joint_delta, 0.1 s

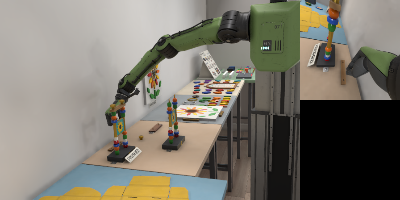R joints -51 76 48 39 94, 216 -688 85, 4 16 -99, 96 -28 0, 0, tips 15 39 125, 18 50 125, 6 43 72, -10 40 64. Torso joints 790. Base. Camera 1323 296 554, -80 -56 -22, -56 82 -6

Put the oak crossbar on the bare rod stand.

R498505494511505500t500504499i500501500m500500501r500500500 T474 B500500500
